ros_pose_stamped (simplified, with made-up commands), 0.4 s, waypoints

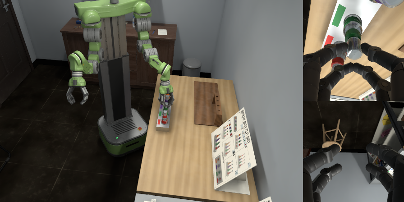R 520 -471 289, 43 -26 -87, 52 85 0, 40, tips 18 -28 146, 18 28 147, -18 28 146, -18 -28 146. L 658 80 146, 28 -3 -96, 18 98 3, 16, tips 19 17 146, 18 -15 146, -18 -4 145, -18 5 145. Base. Camera 1704 -651 1254, -66 38 -65, 49 87 2
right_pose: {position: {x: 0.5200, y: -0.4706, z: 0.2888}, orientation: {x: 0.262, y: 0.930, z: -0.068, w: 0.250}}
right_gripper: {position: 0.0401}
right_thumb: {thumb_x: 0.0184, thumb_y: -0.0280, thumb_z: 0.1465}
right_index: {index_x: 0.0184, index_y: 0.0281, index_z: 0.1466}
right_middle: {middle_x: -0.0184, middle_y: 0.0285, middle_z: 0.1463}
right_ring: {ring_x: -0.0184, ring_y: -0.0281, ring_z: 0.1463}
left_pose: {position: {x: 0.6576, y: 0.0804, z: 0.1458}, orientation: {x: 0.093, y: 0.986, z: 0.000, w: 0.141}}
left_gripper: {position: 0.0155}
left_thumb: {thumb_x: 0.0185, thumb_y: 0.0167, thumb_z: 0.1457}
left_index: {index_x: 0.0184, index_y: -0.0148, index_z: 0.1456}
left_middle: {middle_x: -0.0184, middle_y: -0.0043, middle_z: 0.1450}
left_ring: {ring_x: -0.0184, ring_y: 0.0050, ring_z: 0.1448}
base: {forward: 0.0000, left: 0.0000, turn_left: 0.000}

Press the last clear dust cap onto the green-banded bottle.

right_pose: {position: {x: 0.5214, y: -0.4705, z: 0.2882}, orientation: {x: 0.262, y: 0.930, z: -0.068, w: 0.249}}
right_gripper: {position: 0.0404}
right_middle: {middle_x: -0.0184, middle_y: 0.0283, middle_z: 0.1463}
right_ring: {ring_x: -0.0184, ring_y: -0.0279, ring_z: 0.1463}
left_pose: {position: {x: 0.6564, y: 0.0803, z: 0.1279}, orientation: {x: 0.093, y: 0.986, z: 0.001, w: 0.138}}
left_gripper: {position: 0.0001}
left_thumb: {thumb_x: 0.0186, thumb_y: -0.0098, thumb_z: 0.1320}
left_index: {index_x: 0.0184, index_y: 0.0228, index_z: 0.1241}
left_middle: {middle_x: -0.0184, middle_y: 0.0291, middle_z: 0.1213}
left_ring: {ring_x: -0.0184, ring_y: -0.0287, ring_z: 0.1210}
